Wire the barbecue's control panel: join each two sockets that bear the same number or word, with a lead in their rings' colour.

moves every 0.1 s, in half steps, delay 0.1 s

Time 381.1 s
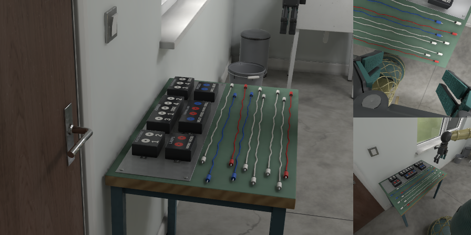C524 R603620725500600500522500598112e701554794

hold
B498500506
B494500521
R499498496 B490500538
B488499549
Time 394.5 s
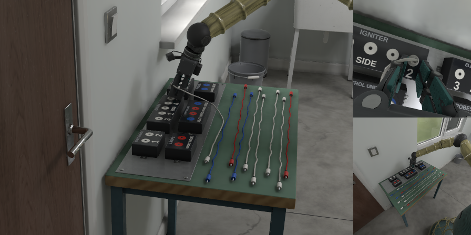C524 R508679724470595510520496598028e627573757

R510460497
R518432496
R521412493498502498500e534462512
R523404489491508495500e532470516
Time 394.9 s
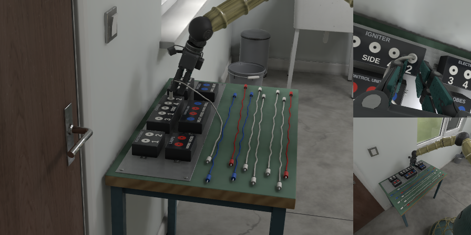C524 R511669723470595510520496598028e632566758

R520412485485514490500e526478515
R516432468474522485500e511492507
R515456446467528480500e496508501
R514478425463532479500e485518496
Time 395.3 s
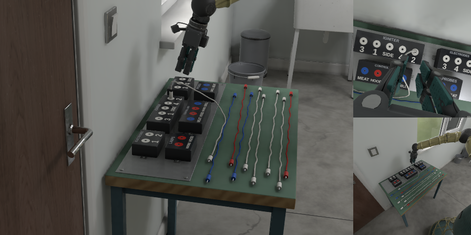C524 R515652718478598499533508594028e635564760

R515490413461532477500e481520494
R516494407461532477500e479522495
R517494401461534477500e481524496
R516496397461534477500e484526498
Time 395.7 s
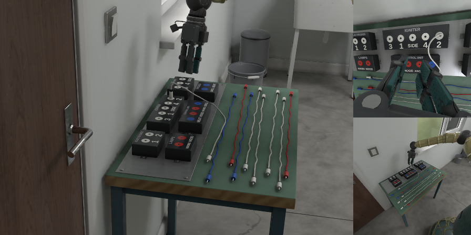C524 R518649699491596475557525578028e631568758

R516494395459534477500e486526502
R518496395459534477500e486526504
R518496395459532479500e489528508
R518498395459532479500e489532510
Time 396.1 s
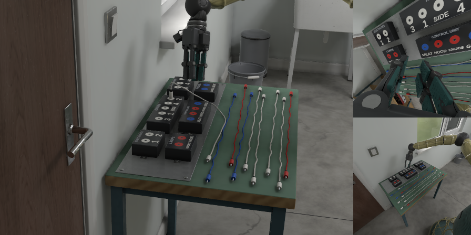C524 R522648677497586450579533552028e628573759

R516496397459534477500e491532511
R518498397459534477500e491534511
R519500399461534479500e492538513
R519506401461534479500e490544515
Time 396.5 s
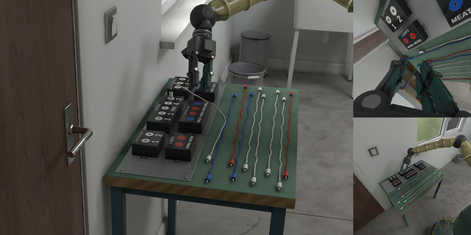C524 R526647655494569428593530521028e627579760

R517518405459534477500
R518538411459534477500
R515558419459532479500
R512580438463530481500
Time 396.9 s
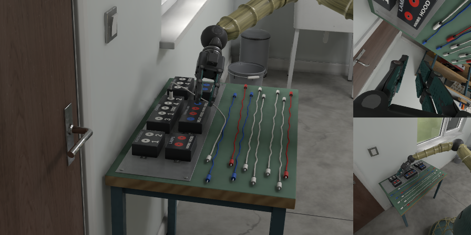C524 R530652634484548414598515490028e623593763

R509596458467526482500
R505598479476518489500e488620516
R503592495487512494500e496598513
R502570500
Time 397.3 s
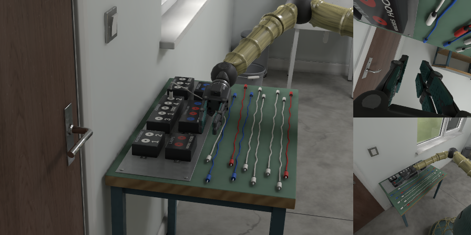C524 R531672627474532409596501473028e620616766

R502548500
R500522500
hold
hold
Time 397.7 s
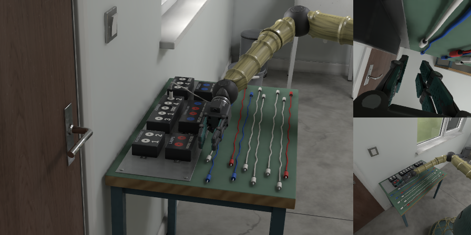C524 R531680627473531409596500471028e620622766

hold
R502506500500500500492
R504510501500498500500
R505516505
